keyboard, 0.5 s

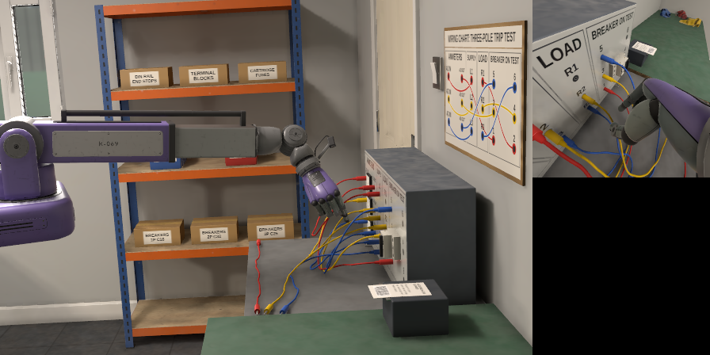R 173 431 1782, 44 87 22, 16 17 -97, 10, tips 15 27 122, 15 68 123, 6 36 84, -9 31 78, -18 32 70. Base. Camera 1391, -1 18 98, 100 5 0

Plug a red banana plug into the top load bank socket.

> a117 r8 w15 k1 q19 l2 x5 thumb 0 2 0 index 0 1 -1 middle 0 0 2
